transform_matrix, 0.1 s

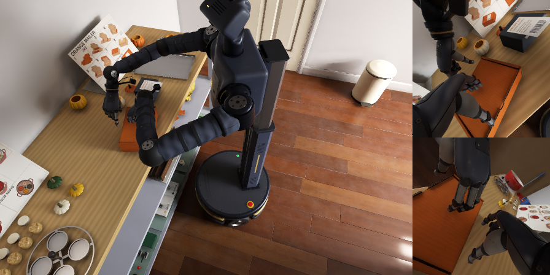R 601 -114 944, 9 -1 -100, 15 99 0, 53, tips 15 0 126, 16 93 125, 7 43 74, -10 40 66, -21 39 59. L 472 -54 960, -11 8 -99, -79 60 13, 78, tips 15 0 126, 21 -93 126, 4 -92 125, -12 -95 122, -28 -97 106. Base. Camera 250 818 1951, -6 -59 -81, -99 14 -3
right matrix: -0.984 0.153 0.089 0.601 0.152 0.988 -0.011 -0.114 -0.089 0.003 -0.996 0.944; gripper: 0.053; thumb: 0.015 0.000 0.126; index: 0.016 0.093 0.125; middle: 0.007 0.043 0.074; ring: -0.010 0.040 0.066; little: -0.021 0.039 0.059
left matrix: -0.609 -0.786 -0.105 0.472 -0.794 0.603 0.082 -0.054 -0.001 0.134 -0.991 0.960; gripper: 0.078; thumb: 0.015 0.000 0.126; index: 0.021 -0.093 0.126; middle: 0.004 -0.092 0.125; ring: -0.012 -0.095 0.122; little: -0.028 -0.097 0.106
base: 0.000 0.000 0.000

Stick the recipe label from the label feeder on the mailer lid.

right matrix: -0.984 0.153 0.088 0.602 0.153 0.988 -0.012 -0.140 -0.089 0.002 -0.996 0.980; gripper: 0.043; thumb: 0.015 0.004 0.125; index: 0.016 0.080 0.125; ring: -0.010 0.040 0.067
left matrix: -0.629 -0.770 -0.105 0.479 -0.777 0.622 0.094 -0.038 -0.007 0.140 -0.990 0.974; gripper: 0.064; thumb: 0.015 -0.004 0.125; index: 0.021 -0.082 0.126; middle: 0.004 -0.081 0.125; ring: -0.012 -0.083 0.122; little: -0.028 -0.085 0.109
